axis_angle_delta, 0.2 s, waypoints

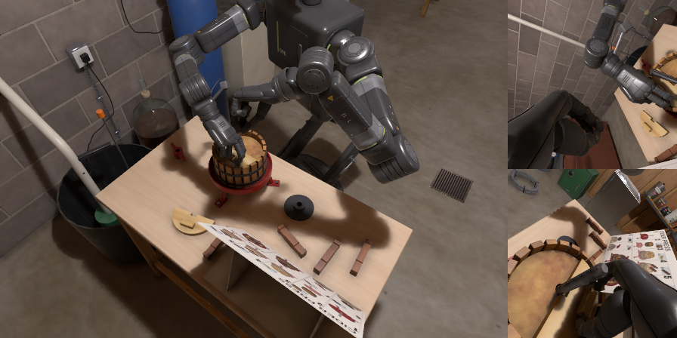R 425 137 185, 10 3 -99, -31 95 0, 55, tips 15 12 125, 24 84 125, 7 81 125, -10 41 65, -22 39 58. L 442 260 403, 50 4 -87, -31 94 -13, 0, tips 15 -43 123, 24 -50 125, 6 -51 125, -10 -41 60, -21 -40 54. Base. Camera 730 750 949, -34 -53 -78, -82 57 -3

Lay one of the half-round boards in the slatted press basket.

right position: 0.0 0.0 0.1; gripper: 5.5; thumb: 0.0 0.0 0.0; index: 0.0 -0.1 0.0; middle: 0.0 0.0 0.0; ring: 0.0 0.0 0.1; little: 0.0 0.0 0.0
left position: 0.0 0.0 0.0; thumb: 0.1 -0.1 0.0; index: -0.1 0.3 0.0; middle: 0.1 0.2 0.0; ring: 0.0 0.0 -0.1; little: 0.1 0.1 -0.1
base: 0.0 0.0 0.0
